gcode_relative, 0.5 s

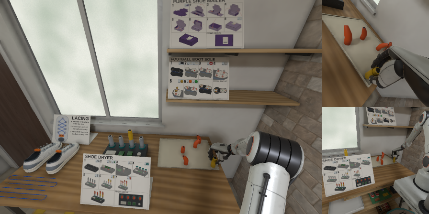R 675 -201 74, 0 0 -100, 89 45 0, 28, tips 21 41 176, 34 90 178, 9 92 178, -14 57 91, -30 56 82. Base. Camera 33 162 854, 89 7 -46, 8 -100 0

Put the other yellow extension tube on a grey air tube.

G91 G1 X5.7 Y37.5 Z37.1 A0.0 B0.0 C0.0 S13.0
M100 (index) 0.0 -0.9 -0.6
M100 (ring) 0.2 1.1 -6.4
M100 (little) -0.5 1.6 -5.0
